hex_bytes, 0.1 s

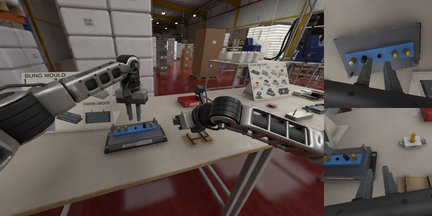R 67 258 395, -40 59 70, 88 2 48, 20. L -113 258 423, 0 100 0, -99 0 13, 24. Base. Head -5 27. Camera 1223, 0 45 89, 100 0 0

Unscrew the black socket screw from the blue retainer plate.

8147FC8047EB8097EFD0F800800800800800800C81800800800800800
